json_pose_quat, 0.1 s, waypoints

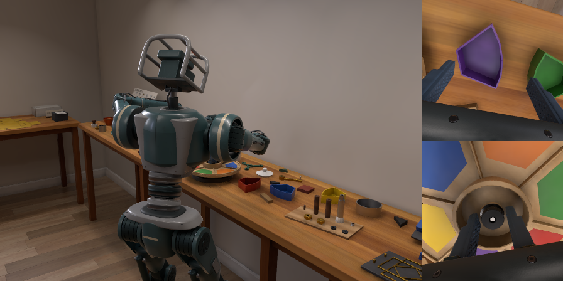R 461 30 938, -1 0 -100, -100 5 1, 37. L 538 282 972, 0 0 -100, 49 87 0, 101. Base. Camera -1247 -729 1530, 88 40 -25, 41 -91 0
{"right": {"position": [0.461, 0.030, 0.938], "rotation": [0.003, 0.690, -0.724, -0.001], "gripper": 0.037}, "left": {"position": [0.538, 0.282, 0.972], "rotation": [0.002, -0.255, -0.967, -0.001], "gripper": 0.101}, "base": [0.000, 0.000, 0.000]}

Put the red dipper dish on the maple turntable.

{"right": {"position": [0.461, 0.030, 0.944], "rotation": [0.004, 0.691, -0.723, -0.001]}, "left": {"position": [0.538, 0.281, 0.972], "rotation": [0.002, -0.255, -0.967, -0.003]}}
